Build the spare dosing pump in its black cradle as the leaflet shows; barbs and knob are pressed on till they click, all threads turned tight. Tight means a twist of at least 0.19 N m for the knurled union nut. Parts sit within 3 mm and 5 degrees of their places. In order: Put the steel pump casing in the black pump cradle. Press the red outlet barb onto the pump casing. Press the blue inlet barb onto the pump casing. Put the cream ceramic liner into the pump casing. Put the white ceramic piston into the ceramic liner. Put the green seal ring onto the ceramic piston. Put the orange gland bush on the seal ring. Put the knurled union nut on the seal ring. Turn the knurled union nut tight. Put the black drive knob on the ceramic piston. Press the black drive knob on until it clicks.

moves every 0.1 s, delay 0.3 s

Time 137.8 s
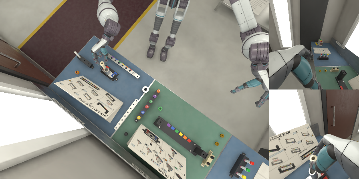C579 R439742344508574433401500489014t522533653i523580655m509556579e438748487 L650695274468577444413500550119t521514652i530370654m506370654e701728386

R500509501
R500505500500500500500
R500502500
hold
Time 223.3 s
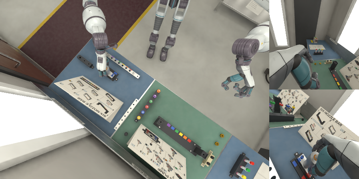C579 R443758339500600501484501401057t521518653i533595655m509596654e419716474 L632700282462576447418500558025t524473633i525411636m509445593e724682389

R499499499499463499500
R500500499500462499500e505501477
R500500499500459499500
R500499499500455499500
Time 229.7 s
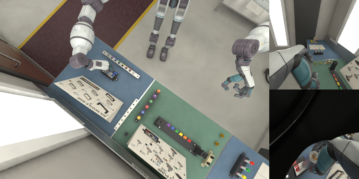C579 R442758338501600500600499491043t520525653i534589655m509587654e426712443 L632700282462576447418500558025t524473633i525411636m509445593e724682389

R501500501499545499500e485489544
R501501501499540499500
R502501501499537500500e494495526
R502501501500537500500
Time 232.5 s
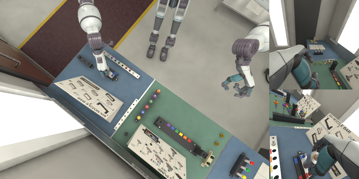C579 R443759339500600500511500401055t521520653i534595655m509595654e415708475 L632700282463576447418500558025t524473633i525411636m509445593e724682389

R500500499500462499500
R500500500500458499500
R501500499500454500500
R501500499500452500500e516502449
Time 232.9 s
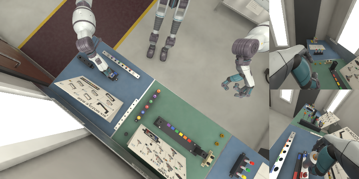C579 R442759339501600500561499421054t521521653i534595655m509595655e417708470 L632700282463576447418500558025t524473633i525411636m509445593e724682389

R501500499501452500500t500502500i500497500m500498500
R500499499501458500500t500505500i500494500m500495500
R501499499501468500500m500495500
R501499500501484501500t500504500i500498500m500495500
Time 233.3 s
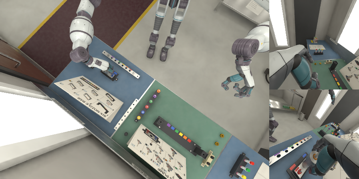C579 R442759338501600499597499476054t521521653i534595655m509595655e422712453 L632700282463576447418500558025t524473633i525411636m509445593e724682389

R500499501502499501500t500499500i500499500m500495500
R500499502501514500500m500495500
R500500501501526500500t501502500i500498500m500499500e488502527
R499501502501540500500t501509499i499495499m500499499
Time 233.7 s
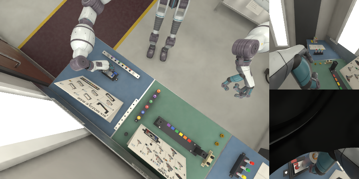C579 R442759338501600499599499513046t521524653i534592655m509589655e428710439 L632701281463576447418500558025t524473633i525411636m509445593e724682389

R499501502501549500500t502515498i499493499m500496498
R500500502500549499500t502517497i499492498m500494498
R500500501499546499500m500493498e484491548
R501500501499543500500t503516497i499491498m500492498
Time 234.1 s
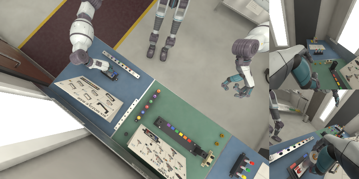C579 R442759338500600501595500468045t520524653i534590655m509588655e423711449 L632700282462576447418500558025t524473633i525411636m509445593e724682389

R502499501499540500500
R502500501499537499500e495496525
R502500501499537499500
R502499500500537500500
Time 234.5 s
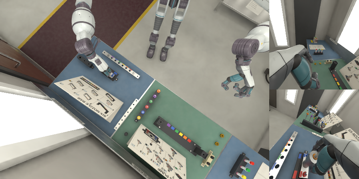C579 R442759338500600501554501416044t520525653i534590654m509588654e417708468 L632700282462576447418500558025t524473633i525411636m509445593e724682389

R503500500500537500500
R503500500500538500500
R503500500500540501500t505517497i499492499
R503500499501543501500
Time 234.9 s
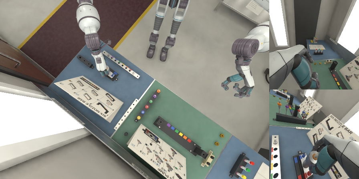C579 R442759339502600501503501400044t519524653i534589654m509587654e415707475 L632700282463576447418500558025t524473633i525411636m509445593e724682389

R504500498501548501500
R504500498501551501500
R504500498501545501500
R504500497501536501500t504513498i499494499m499495498
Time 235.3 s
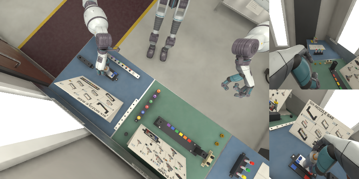C579 R442759339502600500445501417043t520524653i534589655m509587654e418713472 L632700282463576447418500558025t524473633i525411636m509445593e724682389

R503499497501522501500t502504500i500498500m500498500
Rt501500500i500501500m501500500
R503500498501492500500t501499500m501500500e496494503
R502500498500478500500t501499500i500501500m500500499
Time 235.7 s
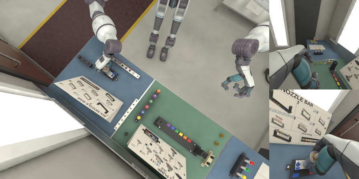C579 R442759339501600499407501463044t519525653i534589655m508588654e426724457 L632700282463576447418500558025t524473633i525411636m509445593e724682389

R501500499500465500500t501499500i500501500m500499499
R500500501499456499500t500497500i500503500m500501499
R500500501499453499500t500495500i500505500m500503500e479473539
R499500501498453499500t500495500
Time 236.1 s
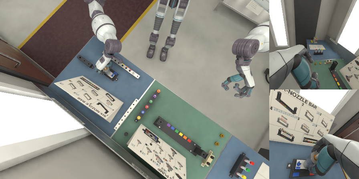C579 R443759338501600500416501446048t519522653i534590655m509591655e425722458 L632700282463576447418500558025t524473633i525411636m509445593e724682389

R499499500498456498500t500499500i500502500m500502500e485472524
R498499500499460498500t501502500m500502500
R498499500499463498500
R499500500499464498500t501502500
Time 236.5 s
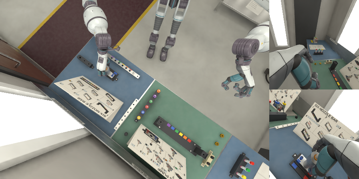C579 R443759339500600501469501405056t519518653i534595655m509593654e418712472 L632700282462576447418500558025t524473633i525411636m509445593e724682390

R499499500499465499500t501501500
R499500500499464499500t501501500
R500500499499463499500
R500500499500462499500
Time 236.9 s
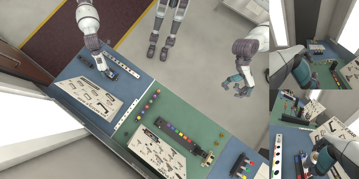C579 R443759339500600500524500403055t520520653i534595655m509595654e415706475 L632700282463576447418500558025t524473633i525411636m509445593e724682389

R500500499501459499500
R500500499501456499500
R501500499500453500500e516502451
R501500499500453500500t501502500i500498500m500499500
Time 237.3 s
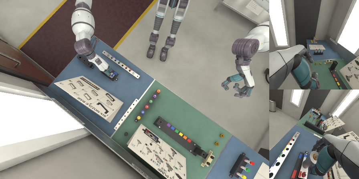C579 R442759339500600499572499431054t521520653i534595655m509595654e417708467 L632700282463576447418500558025t524473633i525411636m509445593e724682389

R501498499501458500500t500505500i500494500m500495500
R501500500502466500500
R501499500502482501500t500505500i500494500m500495500
R500500501501496501500t500499500i500499500m500495500
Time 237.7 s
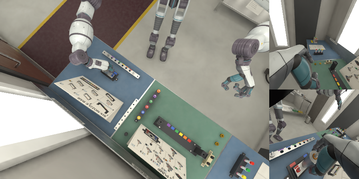C579 R442759338502600498600498491053t521521653i534594655m509594654e423710448 L632700282463576447418500558025t524473633i525411636m509445593e724682389

R499500502501501501500m500495500
R499500501501501500500t500501500i500497499m500501500
Rt501507499i499494499m500498499
Rt501513498i499492498m500495498
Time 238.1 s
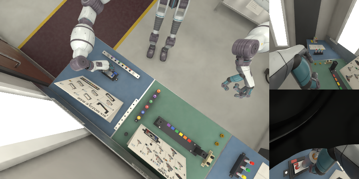C579 R442759338502600499599499513046t521523653i534591655m509588655e427710439 L632700282463576447418500558025t524473633i525411636m509445593e724682389

R500500501500502500500t501517497i499490498m500492498
R500500501500512500500t501515497m500493498
R499500501501524500500
R499500501501538500500e483501540
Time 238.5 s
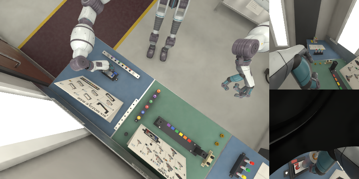C579 R442759338502600500599499512044t521525653i534590655m509588654e428710439 L632700282463576447418500558025t524473633i525411636m509445593e724682389

R500500502500548500500
R500500502500549500500t503515498
R500500502500547499500
R501500501499543499500e487488541
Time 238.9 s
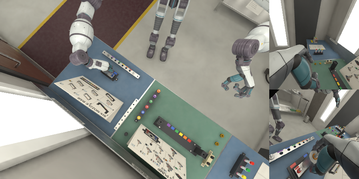C579 R442759338501600501595500469043t520525653i534590654m509587654e423710448 L632701282462576448418500558025t524473633i525411636m509445593e724682389

R502500501499539500500
R502500501499536500500e494494524
R502501501499535500500t505516498
R502501501500535500500
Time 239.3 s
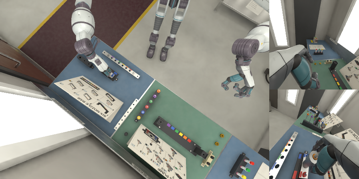C579 R442759338501600501556500417043t519525653i534589654m509587654e416708468 L632700282462576447418500558025t524473633i525411636m509445593e724682389

R503500500500536500500
R503501500500537500500
R503501499500539500500
R504501499501541500500
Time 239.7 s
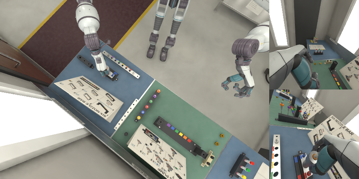C579 R442759339501600500506500400043t519525653i534589654m509587654e415706475 L632700282463576447418500558025t524473633i525411636m509445593e724682389

R504501499501546501500t506516497
R504501498501551501500
R504500497501548501500
R504500497502539501500t506515498i499493499m500495499
